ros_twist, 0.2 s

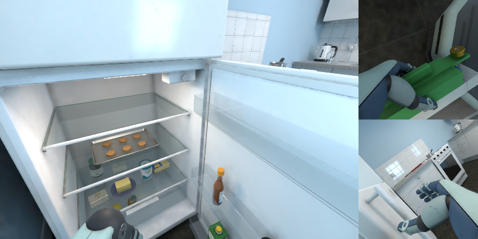R 165 -628 962, 44 90 0, 90 -44 0, 66, tips 13 0 104, 18 79 105, 4 78 106, -11 79 102. L 324 143 321, -84 33 -44, -30 41 86, 62, tips 12 -5 106, 18 -82 106, 3 -77 106, -11 -77 103. Base. Head 0 25. Camera 145 -2 1133, 91 0 -42, 0 -100 0

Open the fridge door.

right_twist: {linear: {x: 0.000, y: 0.000, z: 0.000}, angular: {x: 0.00, y: 0.00, z: 0.00}}
right_gripper: {position: 0.066}
right_thumb: {thumb_x: 0.000, thumb_y: 0.000, thumb_z: 0.000}
right_index: {index_x: 0.000, index_y: 0.000, index_z: 0.000}
right_middle: {middle_x: 0.000, middle_y: 0.000, middle_z: 0.000}
right_ring: {ring_x: 0.000, ring_y: 0.000, ring_z: 0.000}
left_twist: {linear: {x: 0.000, y: 0.000, z: 0.000}, angular: {x: 0.00, y: 0.00, z: 0.00}}
left_gripper: {position: 0.047}
left_thumb: {thumb_x: 0.000, thumb_y: 0.000, thumb_z: 0.000}
left_index: {index_x: 0.000, index_y: 0.000, index_z: 0.000}
left_middle: {middle_x: 0.000, middle_y: 0.000, middle_z: 0.000}
left_ring: {ring_x: 0.000, ring_y: 0.000, ring_z: 0.000}
cmd_vel: {linear: {x: 0.022, y: 0.009}, angular: {z: -0.05}}
head: {pan: 0.00, tilt: 0.00}
